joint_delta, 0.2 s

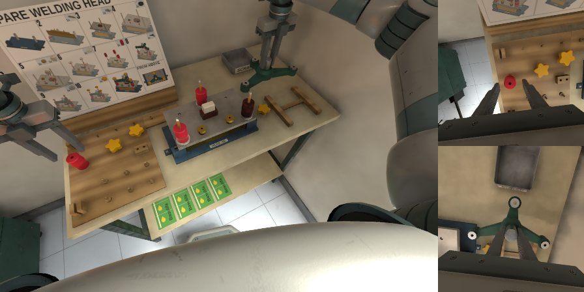R joints 91 39 -89 71 91 -92 17, 731 -331 108, -1 0 -100, 25 -97 0, 31. L joints 115 67 -123 125 92 -77 69, 475 374 83, 0 0 -100, 26 -97 0, 63. Torso joints 688. Base. Camera 125 -14 549, 51 -10 -85, -20 -98 0

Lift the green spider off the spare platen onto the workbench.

R473497499475484525479469 L500501500501499500500500 B500500500
